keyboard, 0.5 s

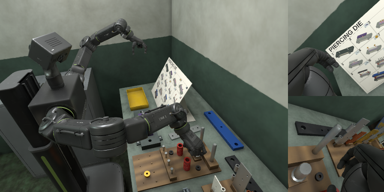R 157 592 454, -1 100 1, 74 1 -67, 20, tips 13 17 90, 14 62 91, 5 37 62, -8 34 56, -18 33 50. L -62 346 1079, 0 100 0, -98 0 -19, 65, tips 13 0 104, 20 -78 105, 5 -78 105, -8 -34 56, -18 -33 50. Base. Camera 680, -5 54 84, 100 9 0

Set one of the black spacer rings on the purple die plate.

R> d12 f38 s13 e3
